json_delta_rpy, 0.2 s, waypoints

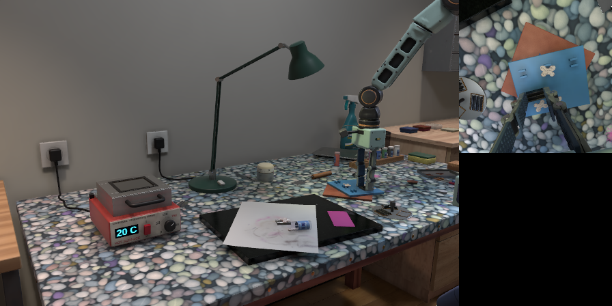R 402 133 790, -1 0 -100, 97 -24 -1, 36. Base. Camera -431 1159 1176, 83 -51 -22, -52 -85 0

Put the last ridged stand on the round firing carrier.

{"arm": {"position": {"x": -0.7, "y": -5.1, "z": 0.2}, "grip": 0.23}, "base": {"forward": 0.1, "left": -0.2, "turn_left": 0.0}}
